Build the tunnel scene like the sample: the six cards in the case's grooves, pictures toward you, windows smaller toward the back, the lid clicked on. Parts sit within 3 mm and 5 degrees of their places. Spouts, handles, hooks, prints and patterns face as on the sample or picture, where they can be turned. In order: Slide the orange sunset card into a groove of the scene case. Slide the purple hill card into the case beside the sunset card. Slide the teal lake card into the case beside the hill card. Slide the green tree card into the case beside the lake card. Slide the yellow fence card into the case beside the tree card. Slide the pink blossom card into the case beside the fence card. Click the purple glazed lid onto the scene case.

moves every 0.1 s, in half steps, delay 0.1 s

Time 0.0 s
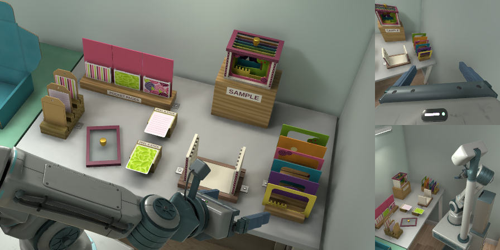C545 R546695389570549552570467436110e424630361

hold
R503500500
R509496506500504500500
R523492513500510503500
R537490522499514506500
R553488533499520506500
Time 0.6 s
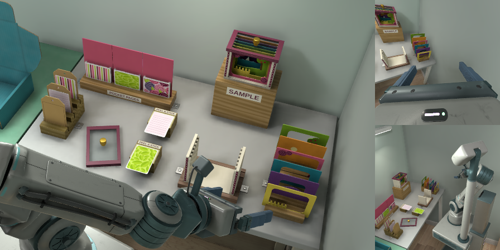C545 R548694391572549550568468434110e426630362

R561486547502524506500
R565488561505528506500
R567494577506532508500
R566502596509536508500
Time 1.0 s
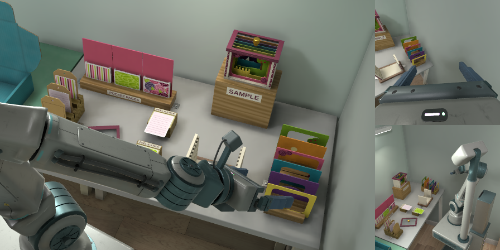C545 R561691400576552538557472423110e436624370

R555514612512538509500e572482578
R539530624513538510500e574488584
R522546631515538513500e577494585
R503560636518538514500
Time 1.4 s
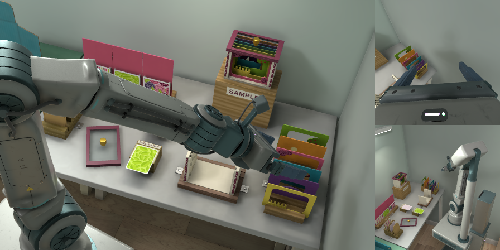C545 R573695423580556520535482408110e452620387

R481576630518540517500
R459588624516540518500e570516582
R439594612513538520500e565522576
R428594593510536520500e558524569
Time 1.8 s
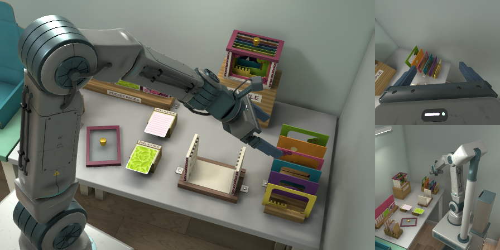C545 R569711452577564504508497400110e468622405

R415586580507532520500e550526565
R413576564505530519500e543526556
R420564546501526517500e535524546
R431550532500520513500e528522537
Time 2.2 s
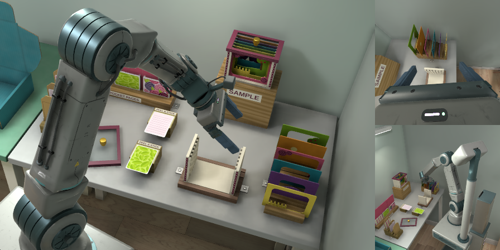C545 R552730469566575490482502402110e479627419

R444536523500516510500e521516527
R464522512500510507500e512510516
R485510507
R496504501
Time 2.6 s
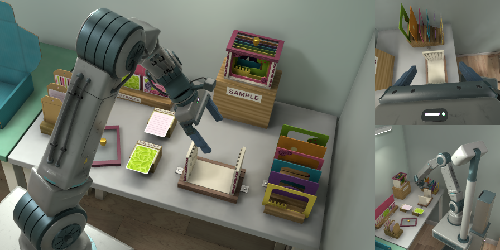C545 R540738475558579482470500405110e483631425

hold
hold
R503500500498500501460
R514500502498500501460
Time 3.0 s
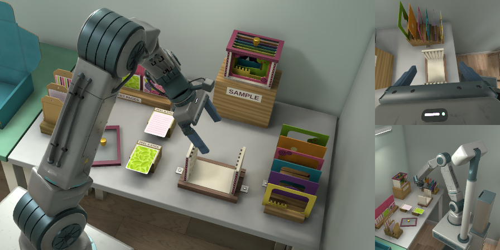C545 R540739475558580482470500405110e484631425

R529500508500500500460
R554502514500500497460
R579502520498500497460
R598504526496500495474
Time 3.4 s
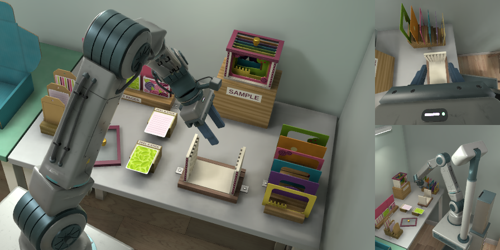C545 R546739477558579482470500405039e487633427

R607504529496500495500
R607504529498498494500
R609504527498498494500
R611506521
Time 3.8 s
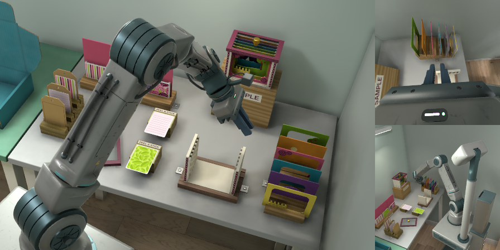C545 R568740482560577480470498405013e498641433

R611508513499500496500
R604508498499500496500
R590508489
R565508486
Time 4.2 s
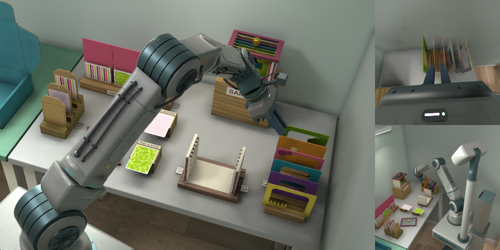C545 R591741485562575478470497405013e509652437

R538506491
R518500497
hold
hold
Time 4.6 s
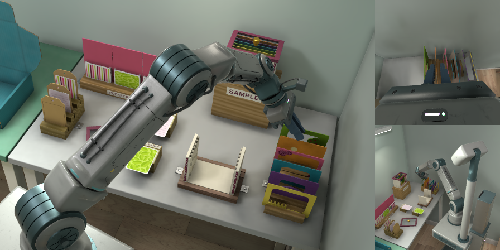C545 R601743483563575479470498405013e514656436

hold
hold
R506508501
R512518499
R518528497502500499500
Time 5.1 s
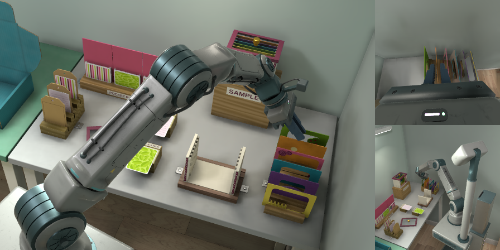C545 R602744483563575479470498405013e514657437

R519534495
R515532496503500500500
R507524500
R502512499
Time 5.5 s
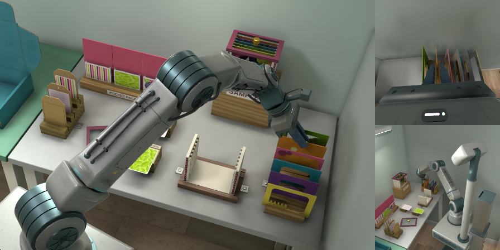C545 R605750482563575480470499405013e517661438

hold
hold
R500498500500500500487
hold
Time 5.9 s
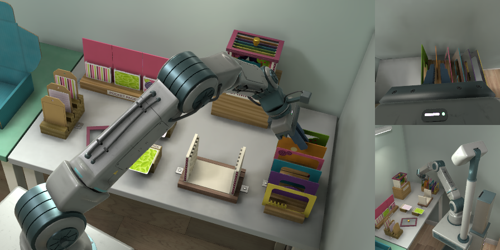C545 R605751482563575480470499405013e518661438

hold
R500500500
hold
hold
R500488500
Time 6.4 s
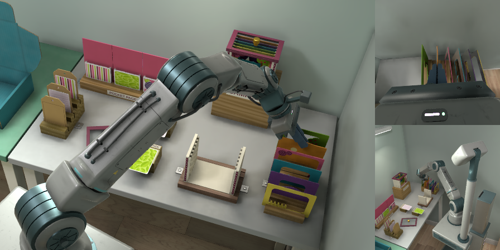C545 R605751482563575480470499405001e518661438

R498476501
R496460501
R491448502
R481432505
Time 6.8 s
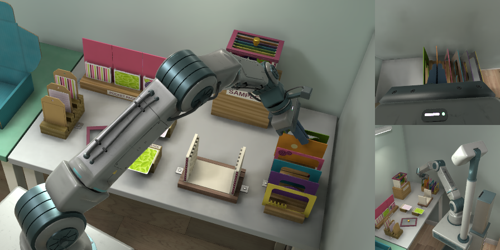C545 R605747482563575480470500405001e517659437

R466420508
R450416510
R439426509
R422454507501498502500
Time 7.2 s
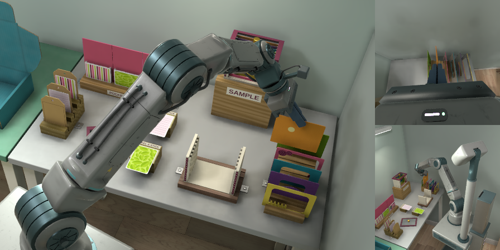C545 R598730484563575480470500405001e510650433

R404484503501500504500e454456480
R396504502501500504500
R394514500501500504500
R395518497501500504500
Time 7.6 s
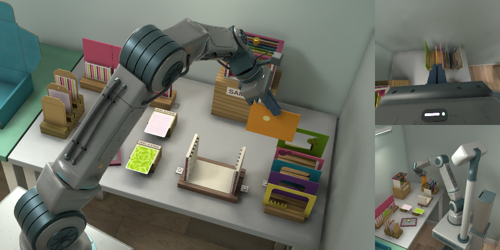C545 R579725485562576481471500404001e500641430

R398518498502500506500
R410518501
R428518502
R452518504500500503500
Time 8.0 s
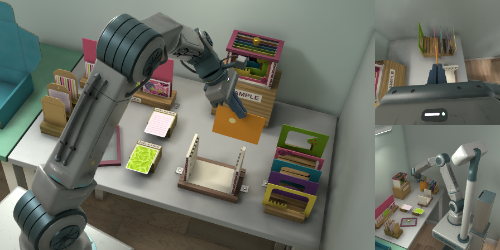C545 R557729485560578483471501404001e490635428

R472518503
R488512501
hold
hold
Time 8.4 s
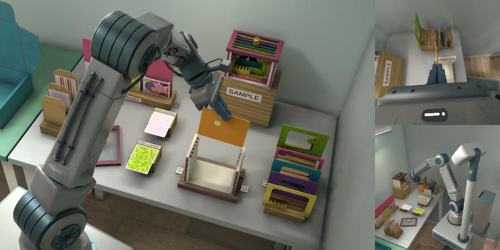C545 R550732486559579482471500404001e488635429

hold
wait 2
R500502500
R500508500498502501500
R500512500
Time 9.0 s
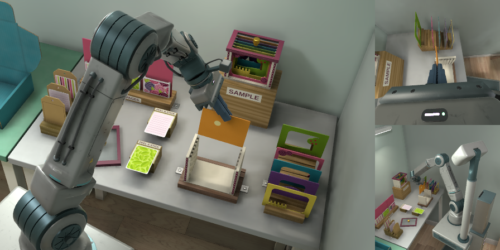C545 R550732485559579482471500404001e489635429

R501512502497502500500
R500510500
R500508500498500497500
R500508500
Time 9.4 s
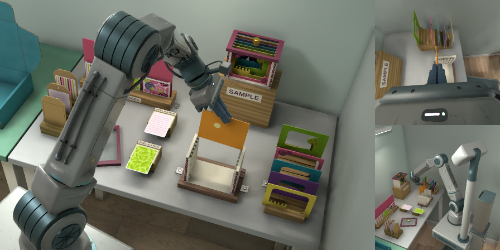C545 R550735486558579480470499405001e490636431

R500510500
R500512500
R500512500
R500510500
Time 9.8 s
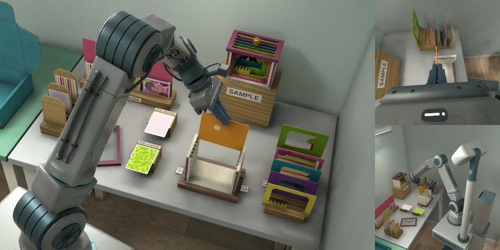C545 R550737486559578480470498405001e490637432

hold
hold
hold
R500508500500500497500
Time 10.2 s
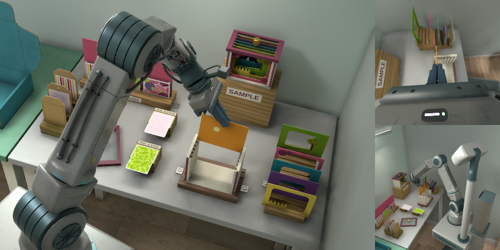C545 R550738486559578480470498405001e491637433

R497520500499500496500
R496538501498500494500
R496552501498500494500
R497564500
